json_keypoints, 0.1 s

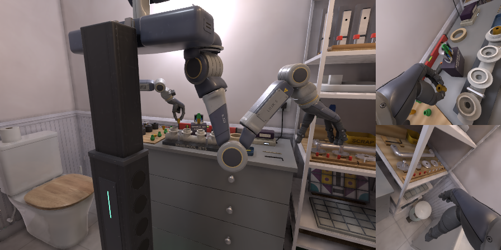R 209 -565 188, 0 1 -100, 50 -87 -1, 96, tips 15 -12 123, 21 106 124, 4 106 125, -13 107 122, -28 104 102. L 482 136 145, 1 0 -100, -89 45 -1, 14, tips 15 -29 124, 24 -57 125, 6 -59 125, -10 -42 57, -22 -41 51. Base. Camera -524 -485 388, 85 47 -24, 48 -88 -1
{"right": {"points": [209.4, -565.9, 308.0, 180.1, -514.8, 188.5, 238.2, -615.2, 187.6], "thumb": [15.0, -12.0, 123.1], "index": [21.1, 105.6, 124.2], "middle": [4.0, 106.3, 125.3], "ring": [-12.5, 106.7, 121.6], "little": [-28.1, 104.4, 102.2]}, "left": {"points": [481.2, 136.5, 264.6, 466.8, 143.7, 144.6, 496.8, 128.7, 144.7], "thumb": [14.9, -29.3, 124.3], "index": [23.7, -56.6, 125.1], "middle": [6.2, -59.1, 125.1], "ring": [-9.6, -42.0, 56.8], "little": [-21.6, -41.2, 51.1]}, "base": [0.0, 0.0, 0.000]}

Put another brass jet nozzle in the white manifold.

{"right": {"points": [209.4, -566.0, 308.1, 180.1, -514.9, 188.5, 238.2, -615.3, 187.7]}, "left": {"points": [467.8, 85.3, 273.9, 459.6, 90.3, 153.9, 476.9, 80.1, 154.0], "thumb": [15.8, -39.6, 121.4], "index": [22.8, -52.7, 123.9], "middle": [5.6, -53.6, 122.7], "ring": [-10.6, -42.9, 55.8], "little": [-21.5, -41.7, 51.1]}, "base": [-0.2, 0.2, 0.000]}
